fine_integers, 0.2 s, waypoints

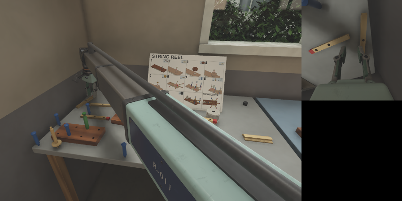R 653 -764 60, 8 0 -100, 96 -28 8, 33. Base. Camera 192 23 494, 13 -86 -49, -99 -15 0
65342,-76372,6002,24781,18498,1069,3305,0,0,0

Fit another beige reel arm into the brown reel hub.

69086,-77461,5202,24572,18721,1104,3305,-9,-1,-1
